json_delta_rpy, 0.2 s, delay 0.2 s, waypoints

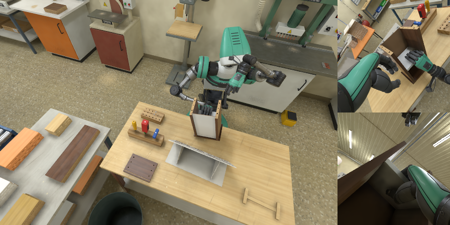R 574 -148 221, 98 -19 -7, 6 -1 100, 8, tips 22 33 124, 21 58 126, 4 55 124, -12 53 118, -27 53 108. L 474 -44 413, -1 6 -100, -83 56 4, 22, tips 15 -28 124, 24 -66 126, 7 -65 125, -10 -40 66, -21 -39 59. Base. Camera 1305 -361 1209, -60 -6 -80, -13 99 3

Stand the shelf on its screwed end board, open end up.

{"right": {"position": {"x": -2.1, "y": 0.6, "z": -4.8}, "rotation": {"roll": -5.5, "pitch": 0.6, "yaw": 0.5}, "grip": 0.00, "thumb": {"thumb_x": 4.6, "thumb_y": 50.1, "thumb_z": -34.0}, "index": {"index_x": -2.0, "index_y": -29.8, "index_z": -16.9}, "middle": {"middle_x": 0.4, "middle_y": -7.2, "middle_z": -3.4}, "ring": {"ring_x": 0.1, "ring_y": -0.6, "ring_z": 0.2}, "little": {"little_x": 0.3, "little_y": 0.5, "little_z": 0.1}}, "left": {"position": {"x": -1.2, "y": 0.0, "z": 0.8}, "rotation": {"roll": 0.0, "pitch": -0.1, "yaw": 0.0}, "thumb": {"thumb_x": 0.0, "thumb_y": -0.1, "thumb_z": 0.0}, "index": {"index_x": 0.1, "index_y": -0.5, "index_z": 0.1}, "little": {"little_x": -0.6, "little_y": -0.1, "little_z": -0.4}}, "base": {"forward": 0.2, "left": 0.5, "turn_left": 0.0}}
